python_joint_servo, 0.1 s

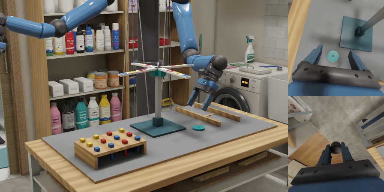R joints 38 57 50 0 -92 -51, 632 -642 282, 21 -16 -97, -20 96 -20, 33. L joints 27 21 80 33 -89 111, 602 349 126, 41 -40 -82, -70 -71 0, 84. Torso joints 825. Base. Camera 2285 416 612, -95 -18 -26, -18 98 0
right.servo_j([0.658, 0.995, 0.870, 0.004, -1.602, -0.883])
right.gripper.move(0.033)
left.servo_j([0.479, 0.373, 1.391, 0.578, -1.558, 1.936])
left.gripper.move(0.084)
torso.move(0.825)
base.move(0.000, 0.000, 0.000)

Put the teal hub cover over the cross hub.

right.servo_j([0.658, 0.994, 0.874, 0.003, -1.604, -0.882])
right.gripper.move(0.021)
left.servo_j([0.484, 0.370, 1.339, 0.580, -1.515, 1.902])
